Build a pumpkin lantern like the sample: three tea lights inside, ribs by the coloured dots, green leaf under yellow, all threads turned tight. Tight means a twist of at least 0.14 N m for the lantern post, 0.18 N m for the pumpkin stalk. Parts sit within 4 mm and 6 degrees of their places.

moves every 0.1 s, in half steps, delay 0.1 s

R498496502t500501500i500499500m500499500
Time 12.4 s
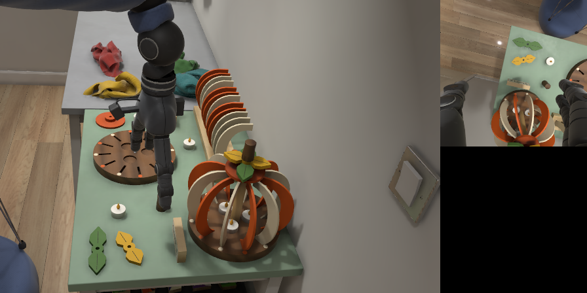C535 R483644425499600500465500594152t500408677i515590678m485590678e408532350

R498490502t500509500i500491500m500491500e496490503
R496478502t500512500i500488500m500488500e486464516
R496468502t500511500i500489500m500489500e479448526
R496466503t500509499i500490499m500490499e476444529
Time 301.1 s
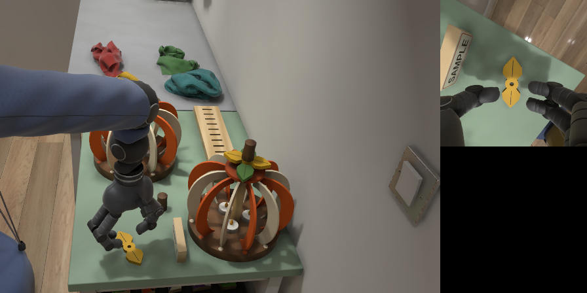C535 R470702431500600500418500443042t500467659i515532660m485532660e419567349

hold
R498504502
R498514504e498520496
R498526504e498538496
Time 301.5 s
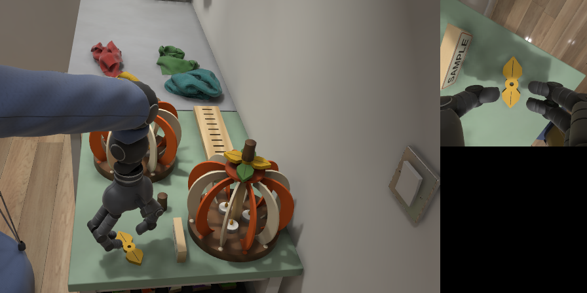C535 R470702431500600500418500442042t500467659i515532660m485532660e419567349

R500534502e502532498
R500536502500500498500
R500530504
R496522502
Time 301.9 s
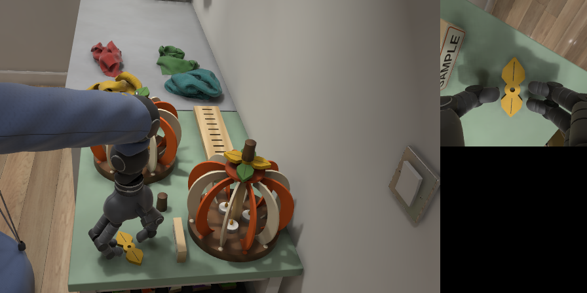C535 R470711432500600500418500442042t500467659i515532660m485532660e421573350

R498508500
hold
hold
R498500502t500505500i500496500m500496500
Ri500495500m500495500
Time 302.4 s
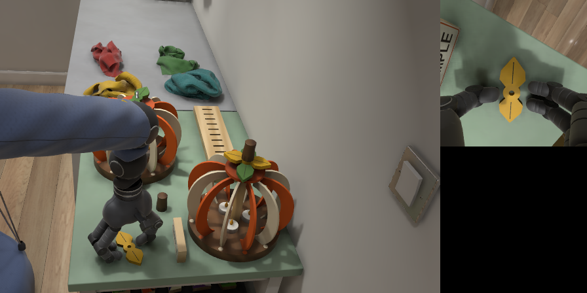C535 R470713432500600500418500442042t500467659i515531660m485531660e421575350

Rt500505500
Rt500503500i500496500m500496500
Rt500502500i500496501m500496501
Rt500502500i500496501m500496501
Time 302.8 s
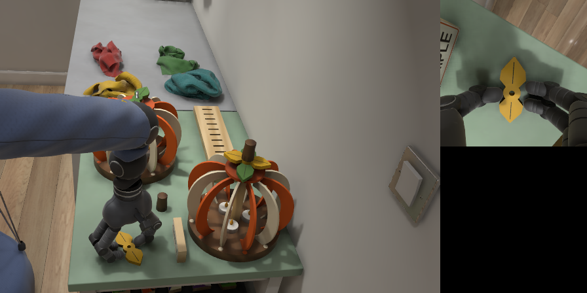C535 R470713432500600500418500442033t500472659i515527659m485527659e421575350

Rt500503500i500496501m500496501
Rt500499500i500495500m500495500
Rt500501499i500499500m500499500
Rt500504497i500497498m500497498
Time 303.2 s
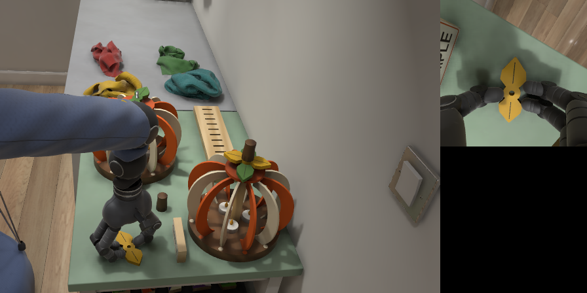C535 R470713432500600500418500442028t500473659i515523660m485523660e421575350

Rt500509496i500495498m500496498
Rt500509496i500494497m500495497
Rt500509497i500493498m500493498
R498496500
hold
